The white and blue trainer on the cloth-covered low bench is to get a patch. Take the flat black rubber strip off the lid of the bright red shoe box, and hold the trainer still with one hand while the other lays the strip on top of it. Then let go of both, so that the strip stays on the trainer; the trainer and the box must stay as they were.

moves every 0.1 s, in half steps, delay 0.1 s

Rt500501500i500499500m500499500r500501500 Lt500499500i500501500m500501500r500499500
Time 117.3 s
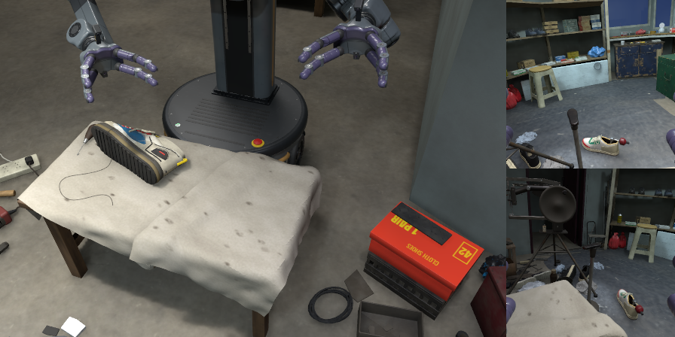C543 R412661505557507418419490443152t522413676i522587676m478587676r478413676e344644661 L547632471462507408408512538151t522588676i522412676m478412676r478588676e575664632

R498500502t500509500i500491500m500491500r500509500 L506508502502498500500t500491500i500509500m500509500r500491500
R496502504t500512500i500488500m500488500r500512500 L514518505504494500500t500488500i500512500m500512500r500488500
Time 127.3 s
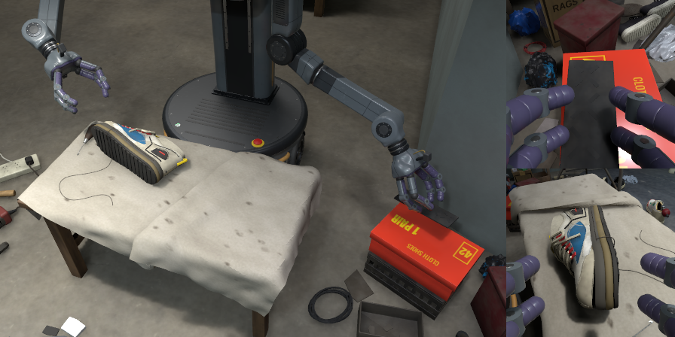C543 R370700547564549441432500427094t522444676i522557676m478557676r478443676e339616679 L630760490550568446425503434031t522526676i522475676m478469677r478530677e524686598

R507530488504500504500i500496500m500496500r500504500 L468434500500522500500r500481493
R507528490504500506500i500501500m500501500r500499500 L466448498498522500500m500520493r500480493
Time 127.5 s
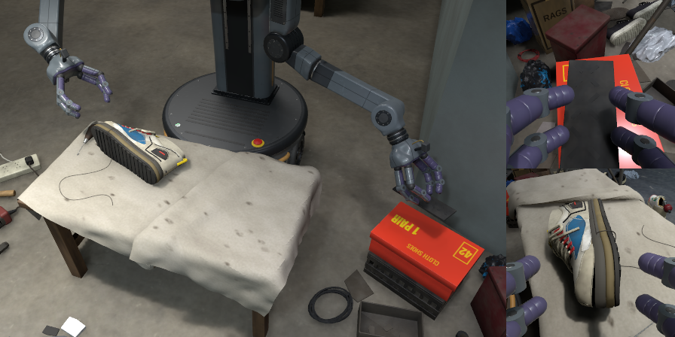C543 R371705545563551442432500427092t522444676i522555676m478555676r478445676e337615675 L626750491545568442419503441031t522526676i522475676m478470677r478531677e522686602

R507528490504500506500e491500479 L466450498498522502500m500521493r500479493
R507528490504502504500 L464452500500522502500m500522492r500478492
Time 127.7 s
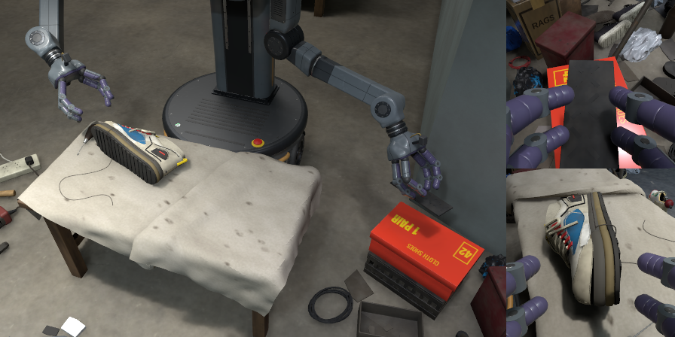C543 R372708544562553443432500426091t522444676i522554676m478554676r478446676e335613671 L622744490540567438415503448031t522526676i522475676m478470677r478531677e522686607

R507528488504502504500 L462454501500522500500m500523492r500477492
R511526489504500504500 L460456501498522500500m500524491r500476492e504494534
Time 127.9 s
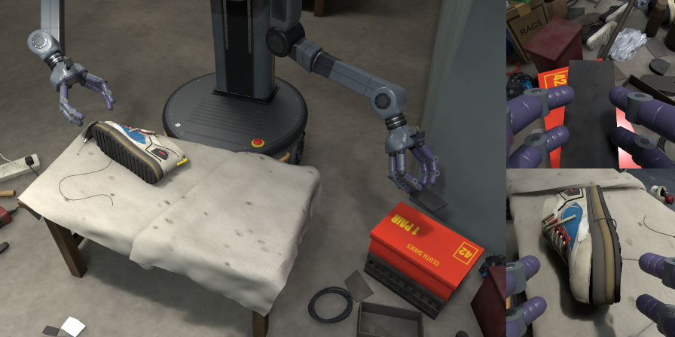C543 R373711543561555443432500427092t522444676i522555676m478555676r478445676e335615670 L618739490535567435411503455031t522526676i522475676m478470677r478531677e523686611

R513528487506500504500 L450452503498524502500m500525491r500475491
R515534483506500506500 L434442504500530502500m500526491
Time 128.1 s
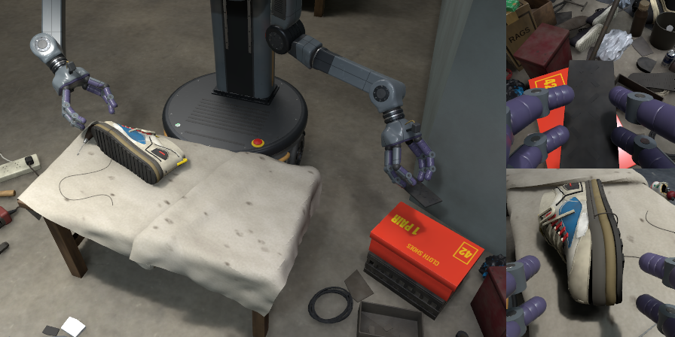C543 R374714542560556444432500427092t522444676i522555676m478555676r478445676e335619669 L613734490530567432407502462031t522526676i522475676m478470677r478531677e524685615

R517534481506500506500 L423438505500536500500m500526490r500474491e511488549
R517528481506500504500 L416440504498538500500m500527490r500473490e528482558
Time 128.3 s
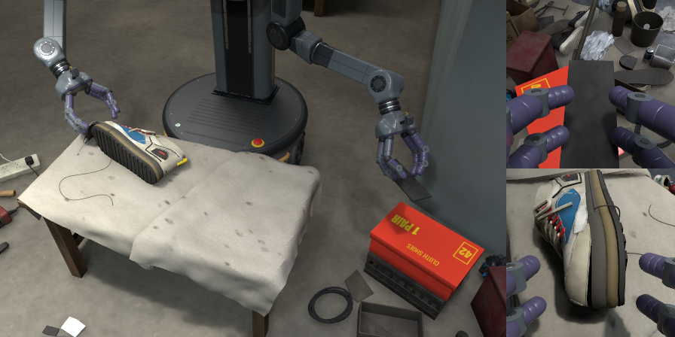C543 R376718540559559445432500427092t522444676i522555676m478555676r478445676e336623668 L605727491521567429404503473031t522526676i522475676m478470677r478531677e524684620

R515520483504500504500 L411446506498538502500m500528489r500472490e544478565
R513514487504500504500 L409450508498538502500m500529489r500471489e536480555
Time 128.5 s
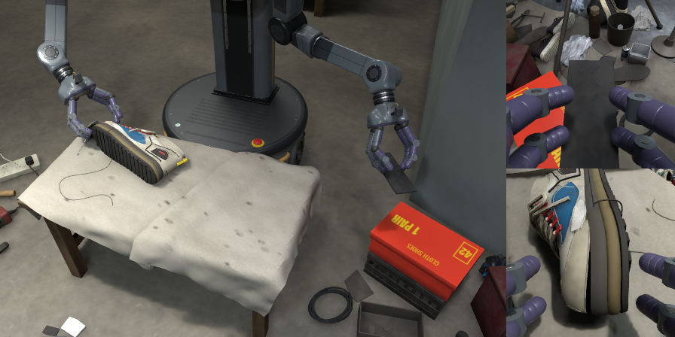C543 R378721538558561446432500426092t522444676i522555676m478555676r478445676e337627666 L595721491512567426401503487031t522526676i522475676m478470677r478531677e526682626

R511510491 L407454508498538502500m500530488r500470489e524484538
R506506494 L405458508500538502500m500531488r500469488e516486529
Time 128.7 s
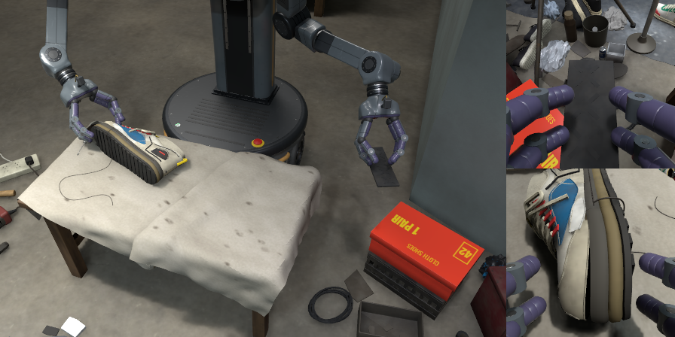C543 R379723537558562447432500427092t522444676i522555676m478555676r478445676e337630664 L587717492504566425400503497031t522526676i522475676m478470677r478531677e530680632

R504502498t500508500i500491500m500491500r500509500 L403462507500538502500m500531487e516488523
Rt500512500i500488500m500488500r500512500 L401464507500538502500m500532487r500468488e517490519
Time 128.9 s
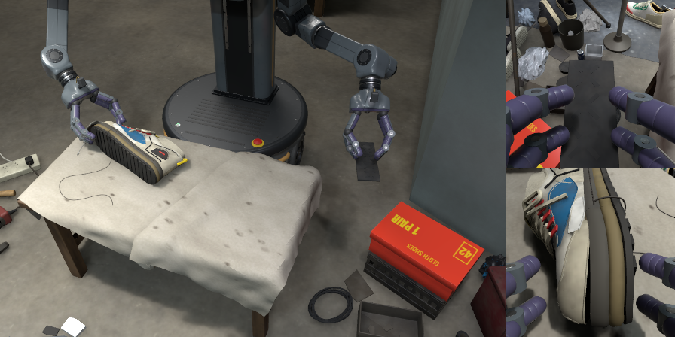C543 R379723536558562447432500427092t522444676i522555676m478555676r478445676e337631664 L576712492494566425401503511031t522526676i522475676m478470677r478531677e531679635

Rt500512500i500488500m500488500r500512500 L401468509500538502500m500533486r500467487e517492515
Rt500512500i500488500m500488500r500512500 L401470509500538502500m500534486r500466487e517492509
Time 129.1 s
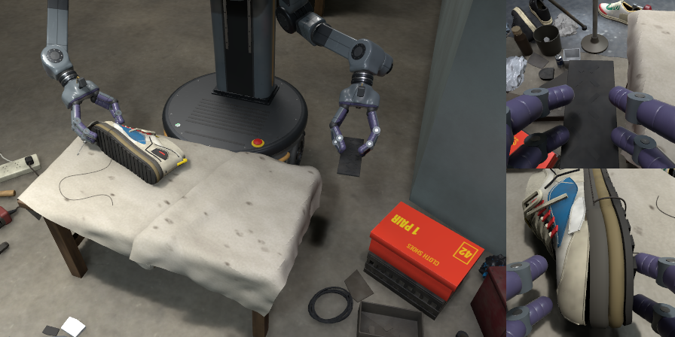C543 R380723536558562447432500427075t522453676i522547676m478547676r478454676e337631664 L562707494481566427404503528031t522526676i522475676m478470677r478531677e533677638

R500500500t500512500i500488500m500502500r500512500 L399472509498538502500m500535485r500465486e518494505
Rt500499500i500501500r500512500 L399476509500538502500e520498499
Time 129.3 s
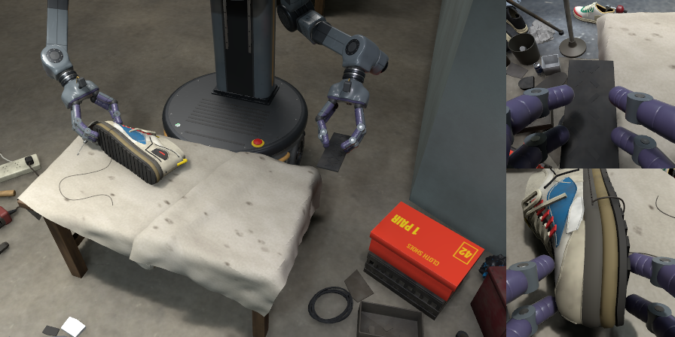C543 R380723536557562447432500427065t522458676i522542676m478542676r478460676e337631664 L551704495471566431409503541031t522526676i522475676m478470677r478531677e534677639

Rr500512500 L397480509500538502500m500536484r500464485e522500494
Rt500504499i500495499m500495500r500501500 L397480509500538502500m500537483r500463484e523502490
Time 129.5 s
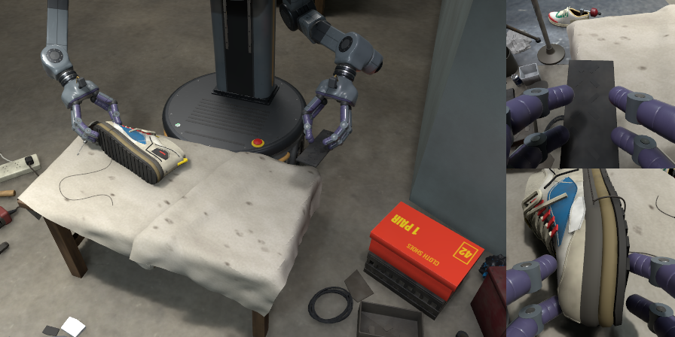C543 R380723536558562447432500427066t522459676i522543676m478546676r478465676e337631664 L540701496462566435415503553031t522526676i522475676m478470677r478531677e536676639

R500500498500500502500t500509498i500488498m500488499r500505498 L397482509500538502500r500462484e523504484
Rt500512498i500483497m500484498r500509497 L397484509500538502500m500538482r500461483e524506478
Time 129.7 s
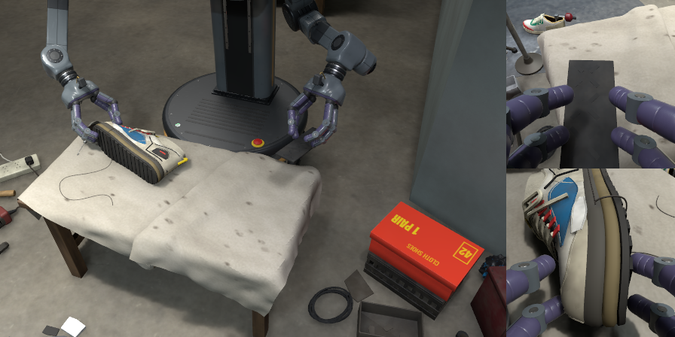C543 R380724536557562447432500427065t522460676i522544676m478544676r478466676e337631664 L528699497453565441423503564031t522526676i522475676m478470677r478531677e538676639

Ri500484498m500487498r500512497 L397484509500538502500m500539482r500460483e522510471
L397486511500538502500r500460482e520512465
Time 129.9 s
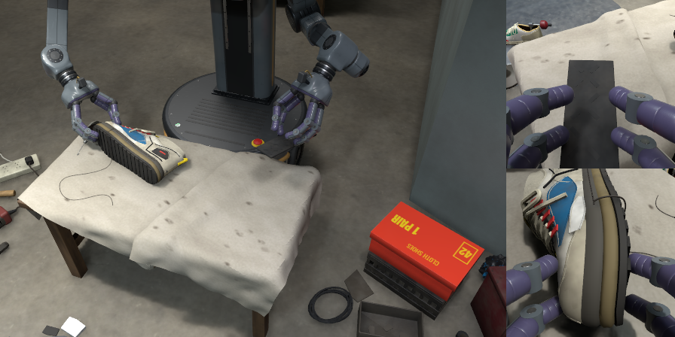C543 R380723536557563447432500427062t522461676i522542676m478541676r478466676e337630664 L517697498445565448433503574031t522526676i522475676m478470677r478531677e540677636

Rt500510498 L395488511500538500500m500540482r500459482e519514459
L395490509500538500500m500541481r500458481e517514453
